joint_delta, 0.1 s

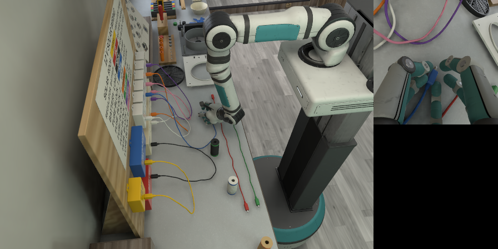R joints 2 82 115 48 -62 124, 439 -179 27, 41 -67 -62, -91 -33 -24, 27, tips 0 -21 146, 22 -7 147, 13 18 147, -12 18 147, -20 -8 147. Torso joints 922. Base. Camera 561 767 1059, -1 -65 -76, -100 8 -5

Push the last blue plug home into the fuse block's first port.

R498503498501499501495t500505500i495501500m497496500r498501500l498501500 B500500500
